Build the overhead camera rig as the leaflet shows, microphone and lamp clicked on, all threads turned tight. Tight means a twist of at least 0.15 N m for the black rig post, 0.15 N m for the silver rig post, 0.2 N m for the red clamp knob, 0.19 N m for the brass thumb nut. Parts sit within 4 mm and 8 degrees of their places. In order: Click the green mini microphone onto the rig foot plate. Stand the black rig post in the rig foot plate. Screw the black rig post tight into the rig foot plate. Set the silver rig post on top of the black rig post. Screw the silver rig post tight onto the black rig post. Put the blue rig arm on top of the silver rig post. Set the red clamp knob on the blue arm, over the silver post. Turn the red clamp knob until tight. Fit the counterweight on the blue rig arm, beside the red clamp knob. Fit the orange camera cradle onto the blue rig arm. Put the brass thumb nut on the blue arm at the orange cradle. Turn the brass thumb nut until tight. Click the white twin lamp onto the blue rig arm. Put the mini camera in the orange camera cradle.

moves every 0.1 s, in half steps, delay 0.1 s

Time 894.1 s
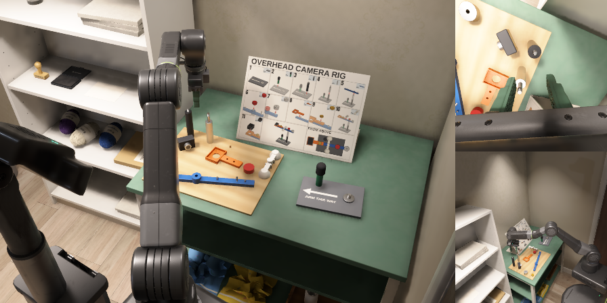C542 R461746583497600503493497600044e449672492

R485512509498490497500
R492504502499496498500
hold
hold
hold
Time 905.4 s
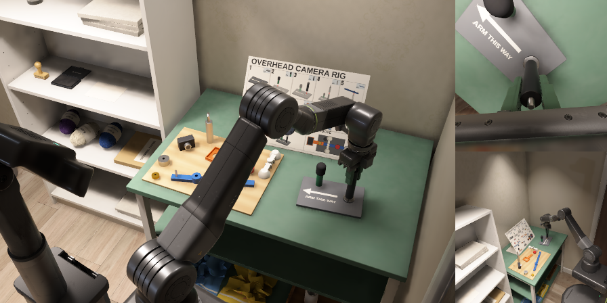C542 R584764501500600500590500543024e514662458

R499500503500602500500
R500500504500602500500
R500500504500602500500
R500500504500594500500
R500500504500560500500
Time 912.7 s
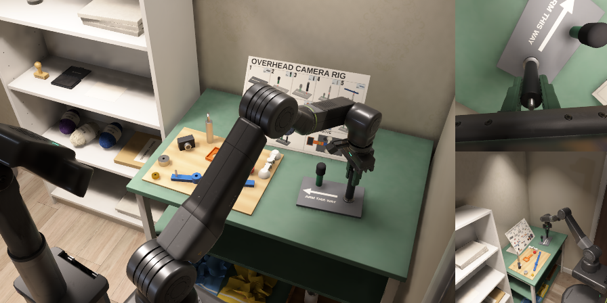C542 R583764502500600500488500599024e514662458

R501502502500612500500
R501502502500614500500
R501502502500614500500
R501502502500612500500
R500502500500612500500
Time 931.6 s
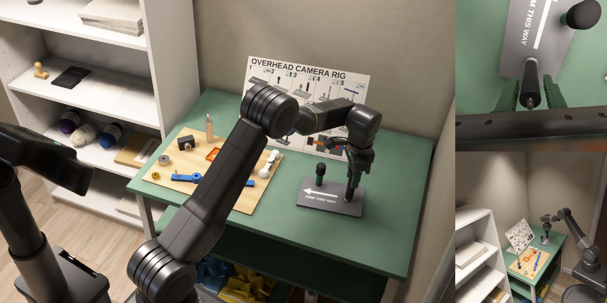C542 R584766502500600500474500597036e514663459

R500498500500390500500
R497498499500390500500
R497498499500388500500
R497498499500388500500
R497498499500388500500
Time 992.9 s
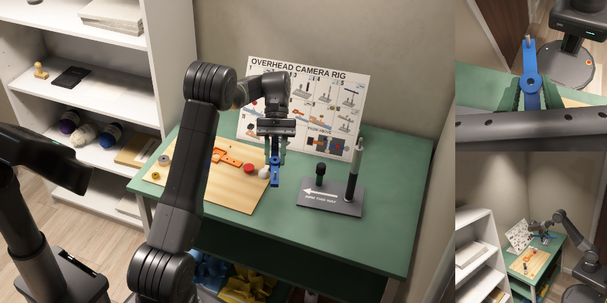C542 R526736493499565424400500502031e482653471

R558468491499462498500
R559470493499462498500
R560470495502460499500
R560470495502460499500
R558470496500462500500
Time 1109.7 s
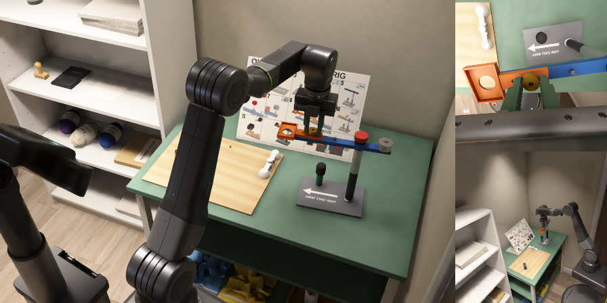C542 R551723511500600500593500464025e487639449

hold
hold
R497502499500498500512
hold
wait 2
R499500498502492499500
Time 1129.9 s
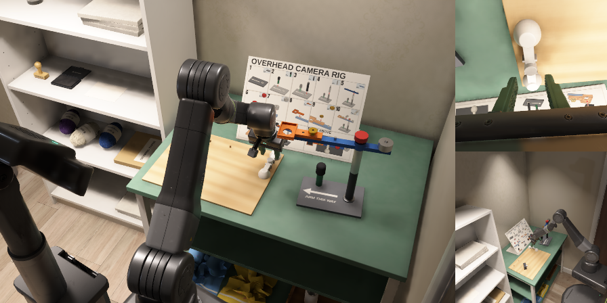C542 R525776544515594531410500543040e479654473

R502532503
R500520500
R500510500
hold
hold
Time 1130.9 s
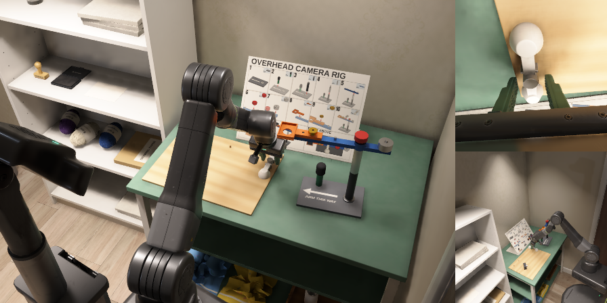C542 R525781544515594531410500544032e481657476

hold
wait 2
R501490497
R500480500
R501466509
R503452521
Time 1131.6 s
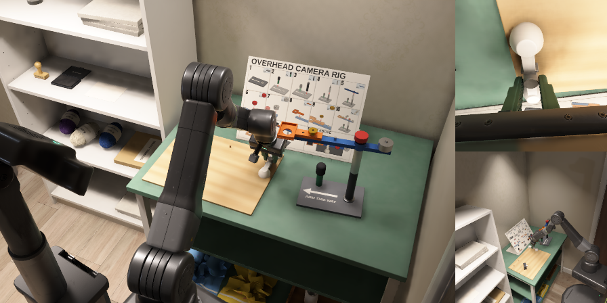C542 R525779545515594531410500544023e480656475

R505436536500496500500
R508426551500492500500
R505420560500488500500
R503416563500486500500
R496410556499482498500
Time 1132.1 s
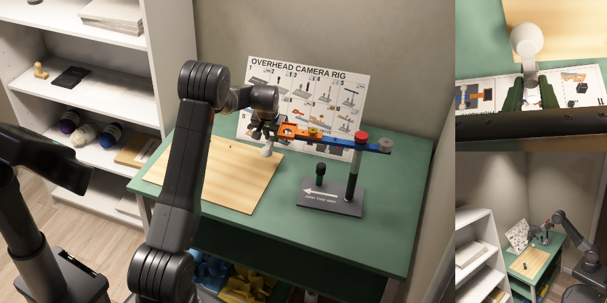C542 R527763556513594531408500539023e479654473

R489406544499480498500
R480402526500480500500
R474400507500480500500
R474400488500482500500
R482406474498486501500
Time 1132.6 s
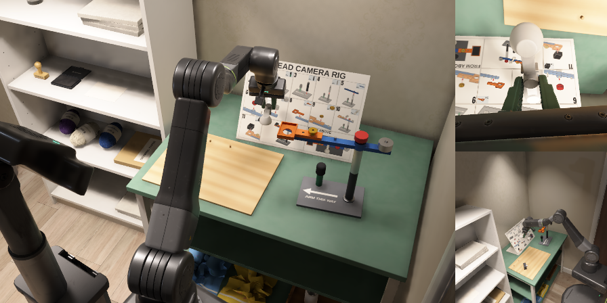C542 R523738566508594532402501522023e476650470

R500412461498492501500
R520420451500496500500
R541430440500500500500
R558440433500504500500
R567452429500506500500
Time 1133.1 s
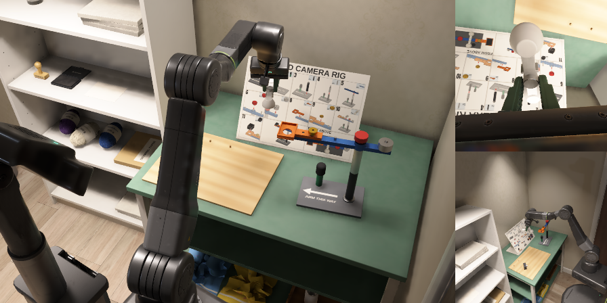C542 R525715555506594532401501515023e475641458

R571462427500508500500
R573474424500508500500
R575484423500506500500
R575494423502506499500
R575504423502506499500
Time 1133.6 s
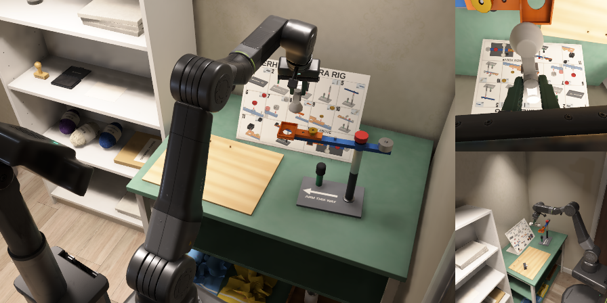C542 R547706534508594532402501521023e482635445

R575514423500506500500
R571524425500506500500
R566534430500506500500
R558540437500506500500
R546538452500506500500
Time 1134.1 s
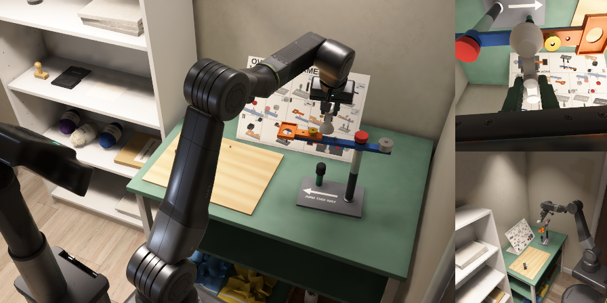C542 R566712514509594533404500527023e490635439

R534534463
R519522477
R509512488
hold
R499500498500502500500
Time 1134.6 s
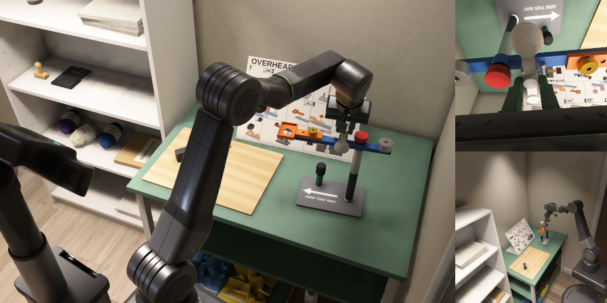C542 R573720507510594533404500529023e493636439

hold
hold
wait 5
R488498503
R478498506
R472502508
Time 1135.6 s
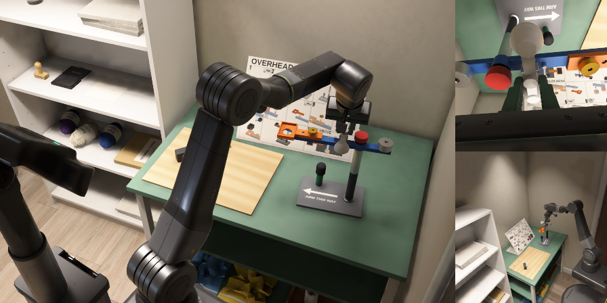C542 R572720507510594532404500529023e492636439

R472508508
R483516506
R494518501
R499520498
R499516498
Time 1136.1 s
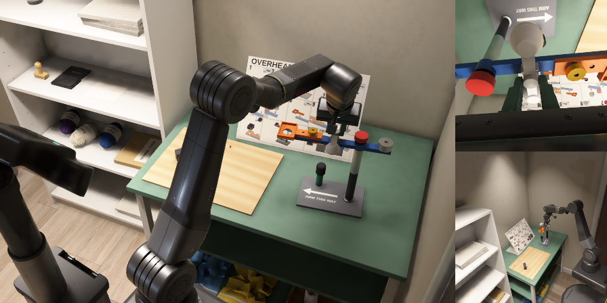C542 R567723509510594532404500529023e491636439

R497512499
R497508499
hold
hold
hold
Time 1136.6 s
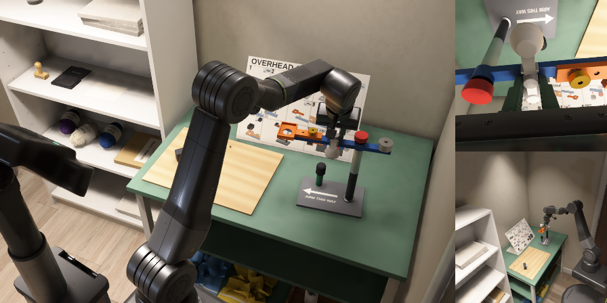C542 R567726509510594533404500529023e491636440

R499510498
R497518499
R497526499500500500500
R497532499
hold
hold
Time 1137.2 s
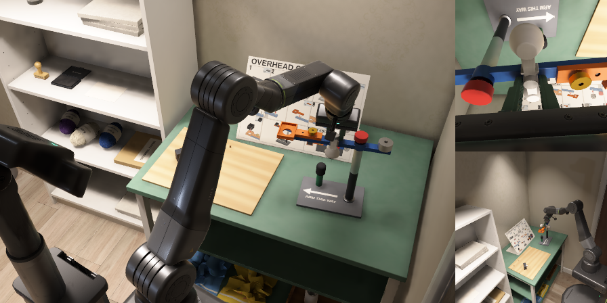C542 R567726509512593535404501529023e491636440

R497532499
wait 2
R497512499
R497496499
R497492499
R497492499
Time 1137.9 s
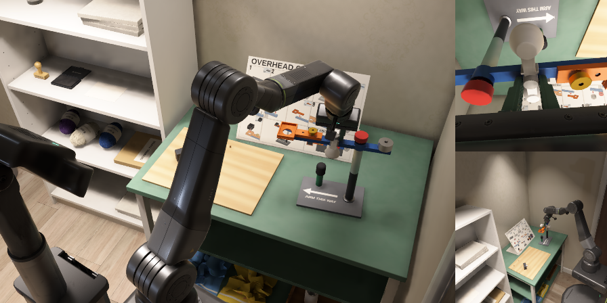C542 R568726509511594533404501529023e491636440

hold
hold
R497492499502500499518
hold
hold
hold
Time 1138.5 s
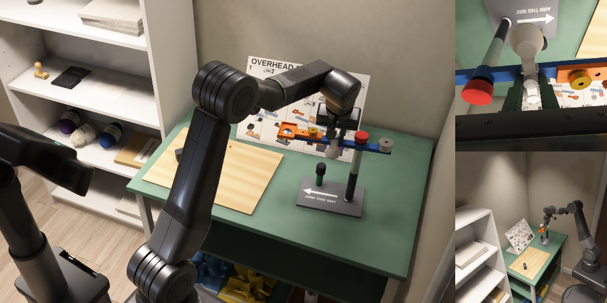C542 R568726509511594533404500529023e491636440

hold
hold
R499498498
R499488498
R496476500
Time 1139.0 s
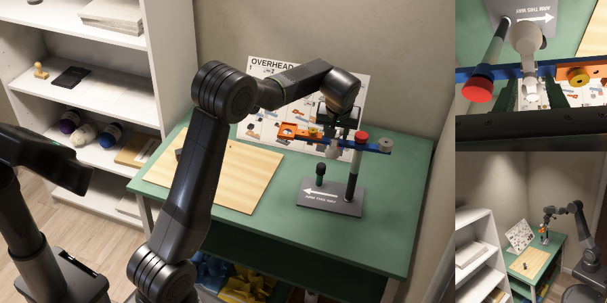C542 R567725509511594533404500529041e490636439

R491462501498498501500
R480454505498496501500
R463452513496494500500
R442458521493492500500
R422468530490490499500
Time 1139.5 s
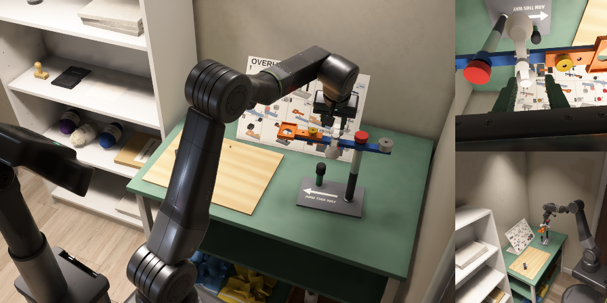C542 R563715511509594532404501527041e487634438

R409480536488488500500
R402488538488488500500
R402496538488488500500
R401500536487488498500
R401506536488486500504
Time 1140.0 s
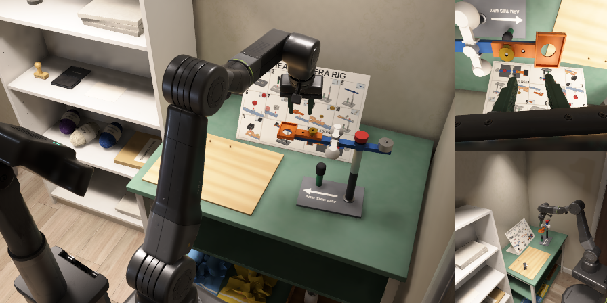C542 R537711521507597521401504515041e474631440

R400510539488486500500
R402514538487486501537
R403518537487488501500
R405522536488488500500
R405528536488486500500
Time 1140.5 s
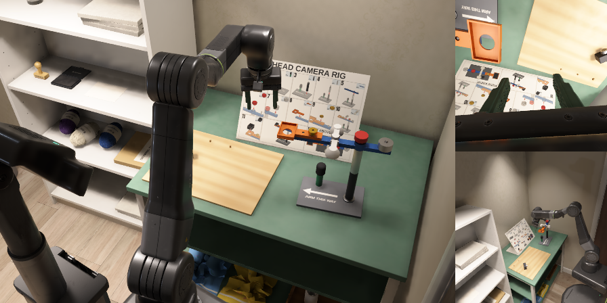C542 R511714532506599510400505503078e466633447

R407534535488486500500
R408538534488486500500
R410542533488488500500
R414548531488488500500
R418554530488486500500
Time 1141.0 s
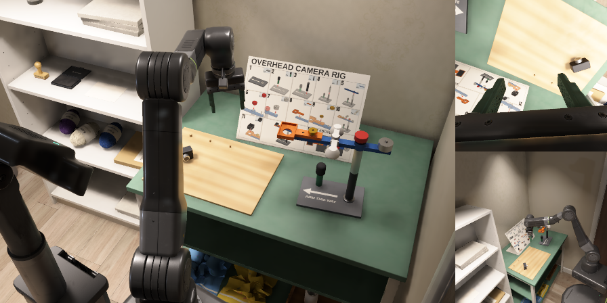C542 R486725542506600499401506490078e457639459

R420558529487486501500
R424564529487488501500
R429570526488488500500
R434574523488486500500
R438578521488486500500
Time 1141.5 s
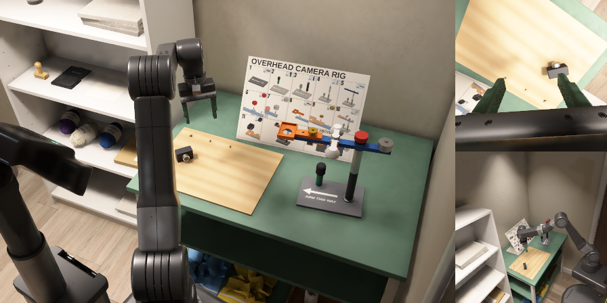C542 R465743550507599487403504477078e448651474

R446582519488488500500
R452580517490488499500
R462570514491490501500
R470556509494492501500
R481540504496494500500
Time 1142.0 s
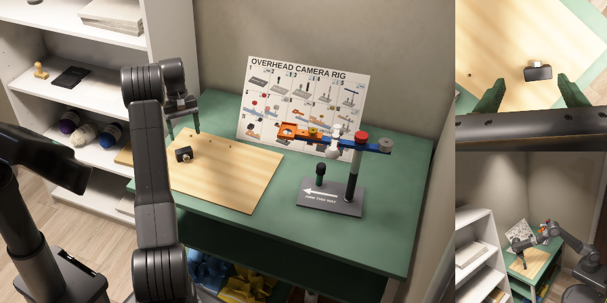C542 R452764555509597478406501466078e441665487

R489522502497496499500
R496510500
hold
hold
hold
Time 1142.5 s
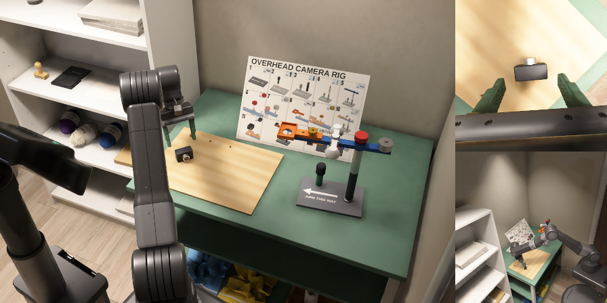C542 R450768556510597476407501464078e439668488

hold
hold
R503496498
hold
R502498496
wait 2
R501508497
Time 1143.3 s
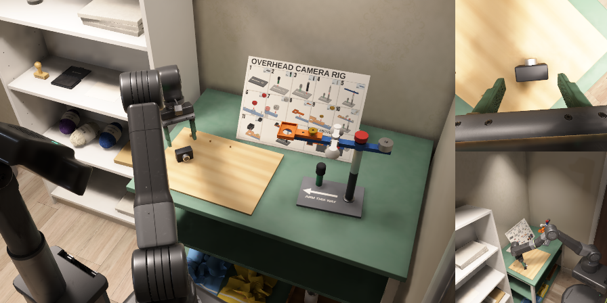C542 R450768556510597476407501464078e440668488

R499520498
R499534498498498501500
R499540498
R501540497
R501532497501500502500
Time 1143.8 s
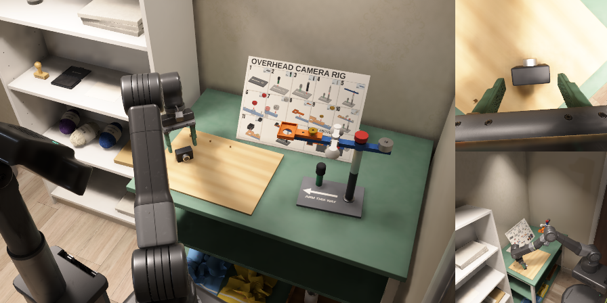C542 R450777556510596476407500463078e439673491

R501520497
R501512497
hold
hold
R499498498500500500460
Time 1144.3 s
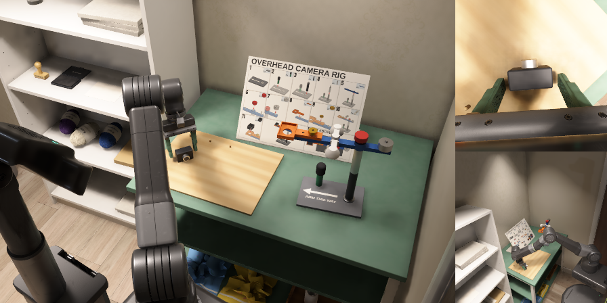C542 R450781556509597476407500463078e439674492

R499498498500500500460
R501498497500500500460
hold
hold
R502498499500500500460
R502498499500500500490
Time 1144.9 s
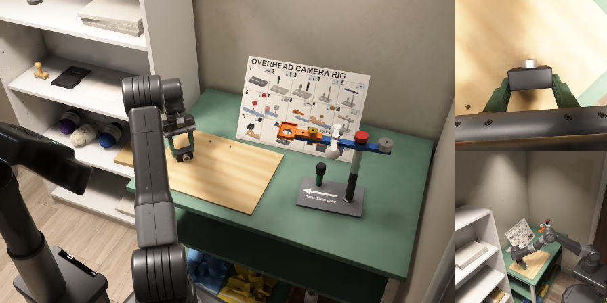C542 R450781556509597476407499463057e439674492

R501498497500500500490
R499498498500500500490
hold
hold
R501498497
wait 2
R501490497
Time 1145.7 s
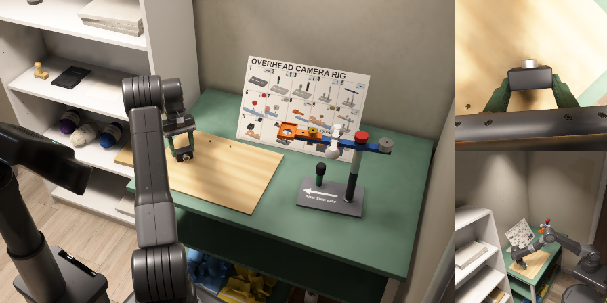C542 R450781556509597475407499463057e439675492

R501480497502500499500
R502466499503502498500
R504452502506506494500
R507438508509512492500
R508430509513516487500
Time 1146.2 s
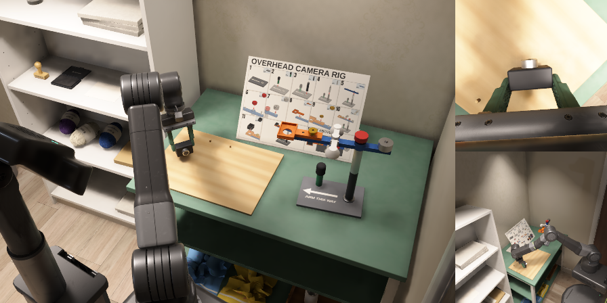C542 R450773557511597478406503466057e439671490

R512428512517522485500
R514428512519524481500
R521428511521524480500
R522428510521526480500
R527430507521526480500
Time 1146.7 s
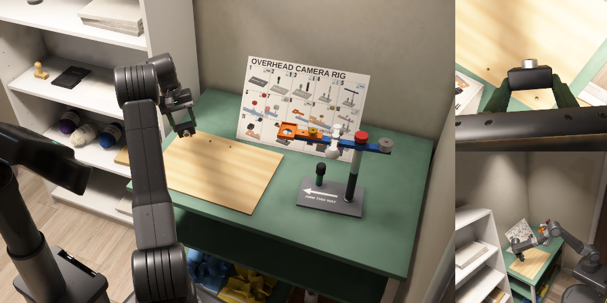C542 R455752561525597493403524491057e439658481

R531432505521524480500
R534432503521524480500
R536432502521526480500
R540436497519526481500
R545438494519526481500
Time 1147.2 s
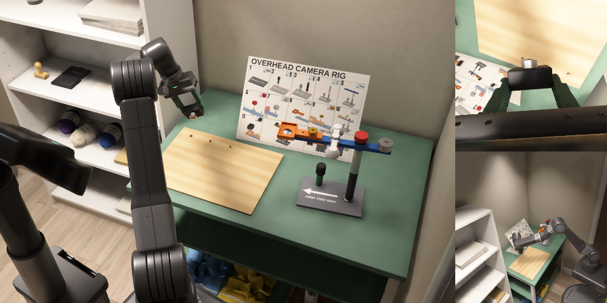C542 R464735562541591503410540520057e440651474

R549440492521526480500
R549442489521526480500
R552444485521524480500
R555448483521524480500
R558452479521526480500
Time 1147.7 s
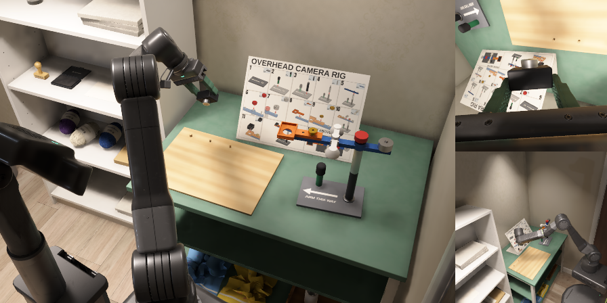C542 R478720559558581508427548548057e443645467

R561456477520526479500
R562458475520526479500
R561462473519526481500
R563468469519524481500
R565470468521524480500
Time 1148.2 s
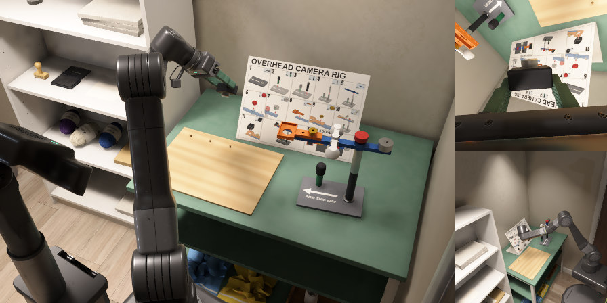C542 R493710554572569506448548570057e447642464

R566474465521526480500
R563478462521526480500
R562482460521526480500
R561486459521526480500
R563492457521526480500
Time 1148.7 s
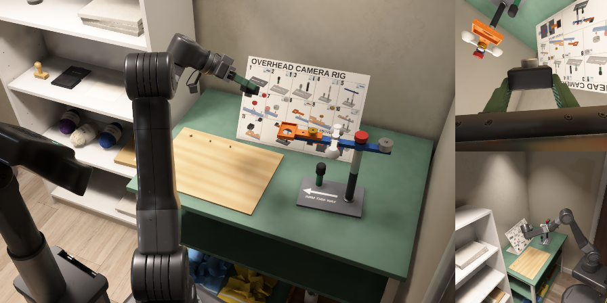C542 R510705545584555499475539588057e452640461

R560496457521524480500
R557500452519524481500
R555504448519526481500
R550510447521526480500
R545516447521526480500
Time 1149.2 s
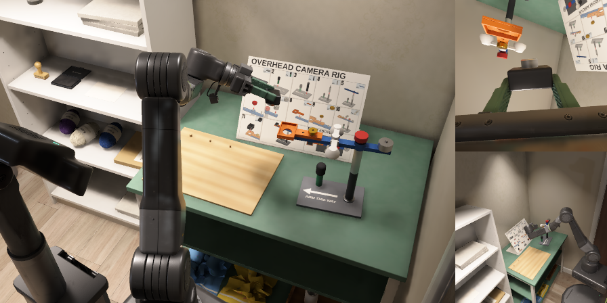C542 R527706531591539486506521598057e459640461

R536522448519524481500
R527528449518524483500
R519526454516520484500
R513522464513516487500
R506514475509512492500
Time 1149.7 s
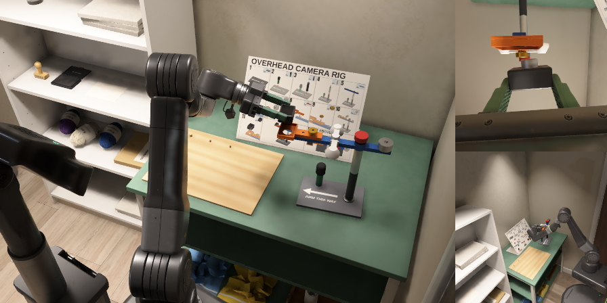C542 R534712520592528474525505597057e463642464

R502510485504508495500
R501504490
hold
hold
hold
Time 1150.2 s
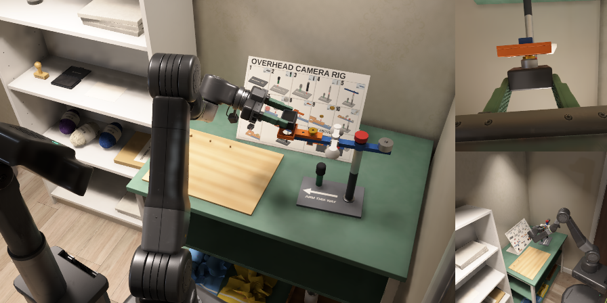C542 R535714517592526471530501595057e464643465

R500502496503498501500
R499508494
R499514494
R498520497
R498520497
R500518496
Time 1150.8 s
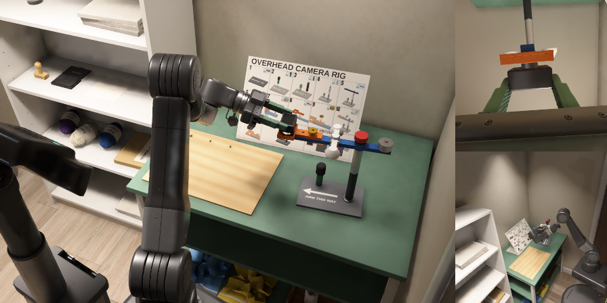C542 R535718517592527472529500596057e464644466

R501514497
R501510497
R499504498502500499500
hold
hold
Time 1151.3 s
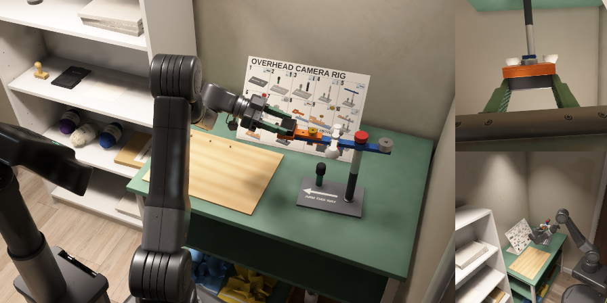C542 R535721517592526472529500596057e464645467

hold
R500498500501500502518
hold
hold
hold
R498498497
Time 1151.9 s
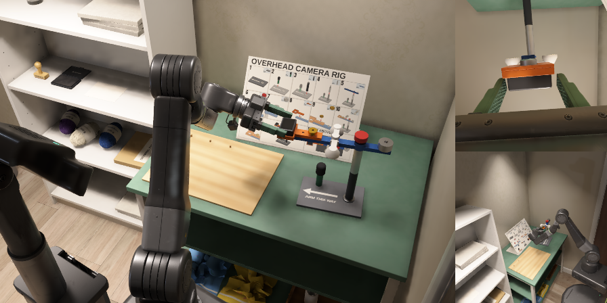C542 R535721517592527472529500596075e464645467

R496492498
R491484501
R485470502
R479458503
R479442503
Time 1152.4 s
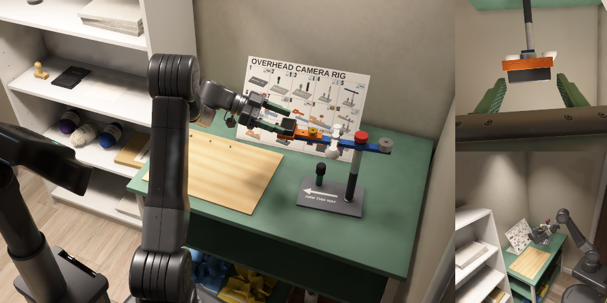C542 R532716518592527472529499596075e462643465

R483430503
R491428501
R495436499
R498452497
R500468496
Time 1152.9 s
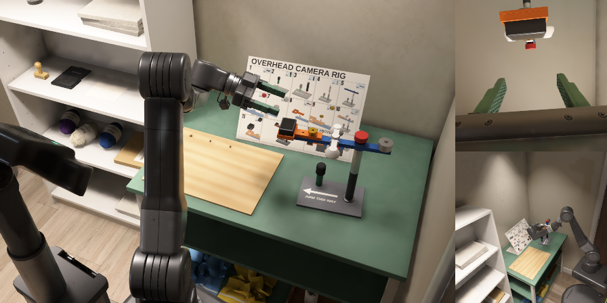C542 R529699519592527472529499596075e460638458

R501482497
hold
hold
hold
hold
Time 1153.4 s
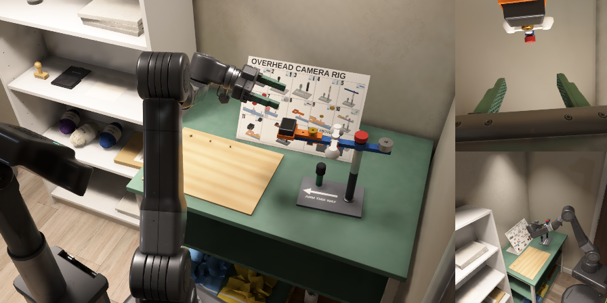C542 R529697519592527472529499596075e460637457

hold
hold
R498500497
hold
hold
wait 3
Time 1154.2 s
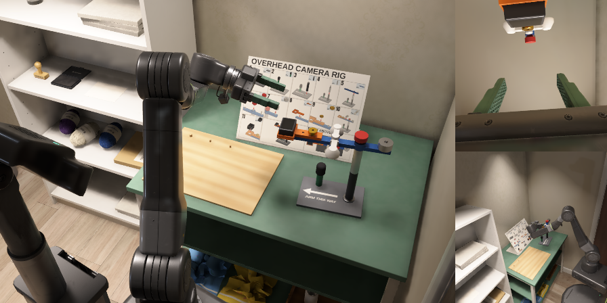C542 R528697519592527472529499596075e460637457

hold
hold
hold
hold
hold
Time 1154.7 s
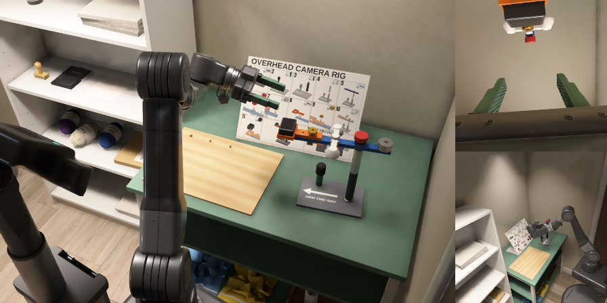C542 R529697519592527472529499596075e460637457

done
